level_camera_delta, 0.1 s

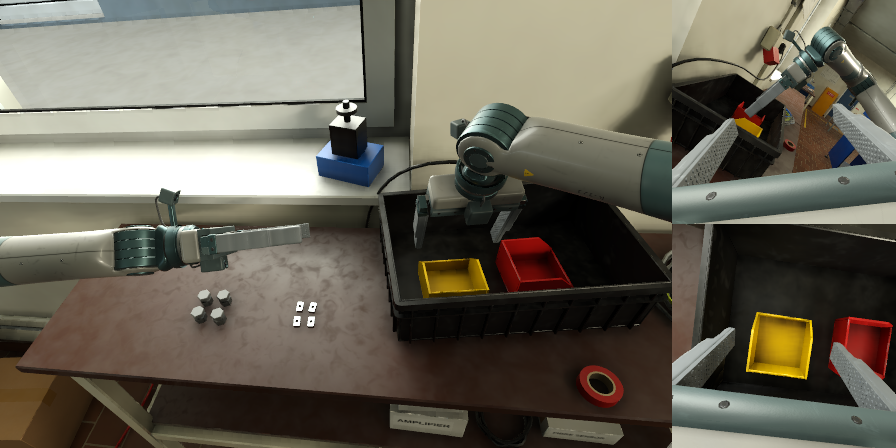R 172 526 504, 0 96 29, 100 -1 1, 128. L -101 435 449, 100 0 6, 4 -67 -74, 128. Camera 684, -6 68 73, 100 9 0

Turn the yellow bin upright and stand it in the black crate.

R500472500 L500500500500500500500
